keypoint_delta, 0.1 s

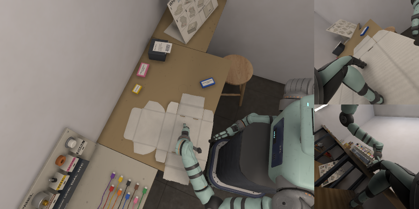R 276 1192 258, -66 71 -25, -66 -71 -25, 81, tips 13 -10 103, 18 89 104, 3 90 106. L 75 1144 263, 0 100 3, -8 3 -100, 81, tips 13 11 102, 17 -88 105, 3 -90 105. Base. Camera 1977, -7 93 37, 100 8 0

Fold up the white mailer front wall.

R499501500501500500500500501t500500500i500500500m500500500 L499510501502500498503502498t500495501i500499499m501497501 B500500500
